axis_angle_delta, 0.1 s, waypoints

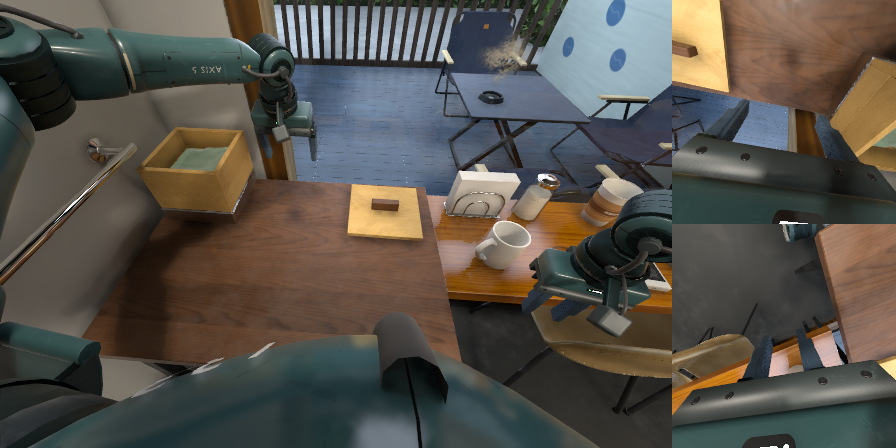R 359 -281 108, 0 0 -100, 10 100 0, 34. L 604 220 177, 22 3 -98, -10 99 1, 93. Base. Head 11 49. Camera 106 15 534, 65 13 -75, 20 -98 0

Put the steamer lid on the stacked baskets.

right position: 0.0 0.0 0.0
left position: 0.3 -7.5 -2.3; rotation: 0.93 -0.26 0.25 0.7; gripper: 9.4
base: 0.0 0.0 0.0
head: 0.1 0.0
